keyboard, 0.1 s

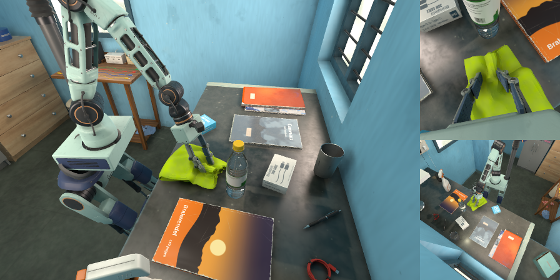R -36 581 553, 34 92 -22, -55 0 -83, 47. Base. Camera 614, -2 64 76, 100 3 0

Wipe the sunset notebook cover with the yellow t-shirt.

> r2 s1 z40
